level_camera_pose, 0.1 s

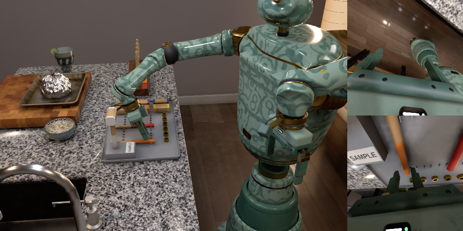R -129 790 1168, 35 93 -11, -7 14 99, 30. L 262 564 691, 0 100 0, -34 0 94, 110. Base. Camera 837, -1 52 86, 100 2 0
R468698542535593489493514599030 L565641423500600500466500594110 B500500500

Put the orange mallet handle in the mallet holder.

R463701541535593490493513599030
